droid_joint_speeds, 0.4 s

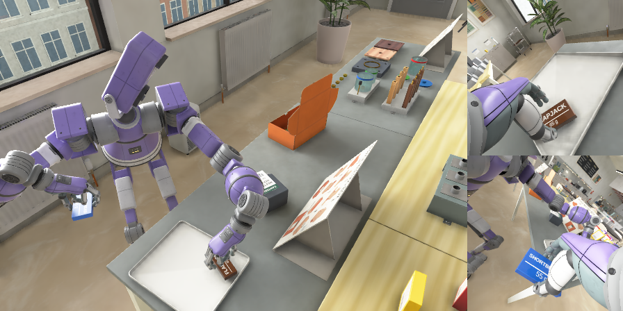R joints 100 62 -27 119 116 -96 -26, 408 -201 192, 0 0 -100, 9 100 0, 53, tips 16 13 124, 23 81 126, 6 81 125, -10 42 56. L joints 110 22 -40 46 81 -91 -66, 674 156 45, 0 0 -100, -15 99 0, 57, tips 15 -11 124, 24 -83 126, 6 -83 125, -10 -40 66. Torso joints 229. Base. Camera 1242 -15 925, -73 29 -62, 39 92 -3

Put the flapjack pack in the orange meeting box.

[0.00, 0.00, 0.00, 0.00, 0.00, 0.00, 0.00, 0.60, 0.000, 0.000, 0.000, 0.000, 0.000, 0.000, 0.000, 0.000, 0.000, 0.000, 0.000, 0.000, -0.08, -0.01, 0.00, -0.03, -0.02, 0.07, -0.07, 0.40, 0.000, 0.000, 0.000, 0.000, 0.000, 0.000, 0.000, 0.000, 0.000, 0.000, 0.000, 0.000, 0.000, 0.000, 0.000, 0.000]
